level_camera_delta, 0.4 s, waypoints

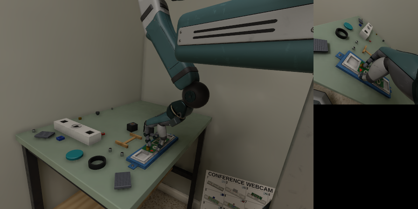R 12 286 500, -3 100 2, -80 -3 60, 11, tips 15 28 124, 15 66 124, 6 43 74. Base. Camera 1133, 2 26 96, 100 -8 0

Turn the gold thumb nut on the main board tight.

R499512492499497498501t500500500i500500501m500500500 B500500500
